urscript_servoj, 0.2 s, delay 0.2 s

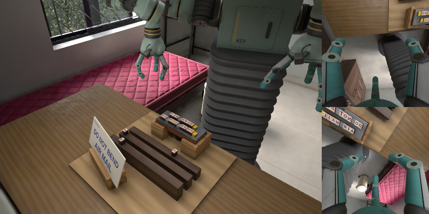R joints 133 80 -125 139 -115 108 -43, 299 -355 241, 1 1 -100, -41 -91 -1, 71, tips 0 -43 147, 38 22 147, -37 22 146. L joints 115 29 -97 102 -103 111 -54, 462 109 345, 0 0 -100, 0 -100 0, 142, tips 0 82 147, 71 -41 147, -71 -41 147. Torso joints 404. Base. Camera 1075 -83 659, -78 -24 -58, -30 95 0
servoj([2.3212, 1.3903, -2.1888, 2.4264, -2.0017, 1.8794, -0.7517]) # right
rq_move(128) # right
set_thumb([0.000, -0.043, 0.147]) # right
set_index([0.038, 0.022, 0.147]) # right
set_middle([-0.037, 0.022, 0.146]) # right
servoj([2.0078, 0.5027, -1.6924, 1.7768, -1.8048, 1.9294, -0.9403]) # left
rq_move(0) # left
set_thumb([0.000, 0.082, 0.147]) # left
set_index([0.071, -0.041, 0.147]) # left
set_middle([-0.071, -0.041, 0.147]) # left
set_torso([0.404])
set_base([0.000, 0.000, 0.0000])

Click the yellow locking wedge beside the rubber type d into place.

servoj([2.3997, 1.5406, -2.1902, 2.4281, -2.1042, 2.0810, -0.9622]) # right
set_thumb([0.000, -0.044, 0.146]) # right
set_index([0.038, 0.021, 0.147]) # right
servoj([2.0073, 0.5031, -1.6939, 1.7748, -1.8055, 1.9293, -0.9430]) # left
